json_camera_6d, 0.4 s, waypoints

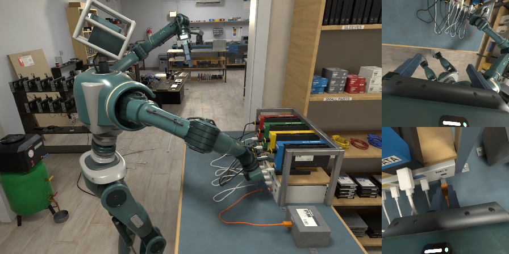R 306 253 1024, 53 78 32, -3 40 -92, 14. L -7 -326 1241, 19 98 -3, -10 -1 -99, 110. Base. Camera 1514, -3 -92 -39
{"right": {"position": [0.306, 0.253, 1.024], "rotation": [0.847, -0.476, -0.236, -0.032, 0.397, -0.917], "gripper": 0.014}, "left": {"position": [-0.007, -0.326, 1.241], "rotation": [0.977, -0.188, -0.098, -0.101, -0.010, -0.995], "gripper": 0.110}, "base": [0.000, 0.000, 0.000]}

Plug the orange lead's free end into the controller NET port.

{"right": {"position": [0.314, 0.253, 1.020], "rotation": [0.847, -0.474, -0.239, -0.035, 0.400, -0.916], "gripper": 0.000}, "left": {"position": [-0.007, -0.326, 1.241], "rotation": [0.977, -0.188, -0.098, -0.101, -0.010, -0.995], "gripper": 0.110}, "base": [0.000, 0.000, 0.000]}
